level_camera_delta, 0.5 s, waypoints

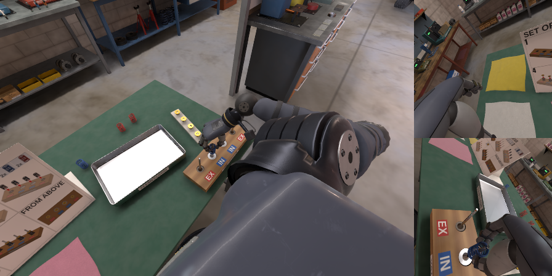R 21 567 353, -3 100 -1, -98 -3 -21, 21, tips 16 27 124, 23 63 125, 7 63 125, -10 43 56, -22 42 51. L -605 333 -295, 0 100 0, 100 0 -9, 96, tips 15 12 123, 21 -106 124, 4 -106 125, -13 -107 122, -28 -104 102. Base. Head -50 55. Camera 674, 0 82 57, 100 0 0

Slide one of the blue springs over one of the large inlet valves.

R500524500500500500485t500510498i500497499m499494498r499500500l500500500 L500500500
